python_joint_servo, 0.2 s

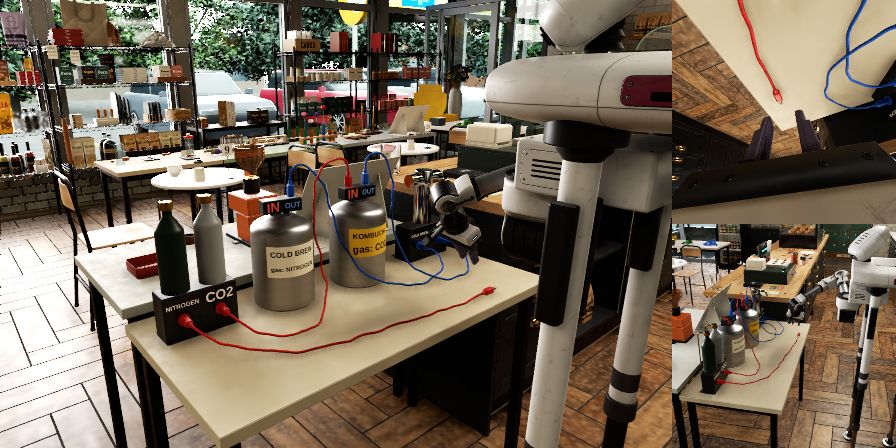R joints 87 109 -102 133 -110 91 -36, 573 -261 132, 5 -55 -83, 99 -8 11, 32. Torso joints 574. Base. Camera -198 815 614, 75 -60 -29, -63 -78 -1
arm.servo_j([1.522, 1.896, -1.774, 2.325, -1.914, 1.593, -0.632])
arm.gripper.move(0.032)
torso.move(0.574)
base.move(0.000, 0.000, 0.000)

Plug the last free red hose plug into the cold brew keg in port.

arm.servo_j([1.519, 1.860, -1.935, 2.263, -2.070, 1.565, -0.710])
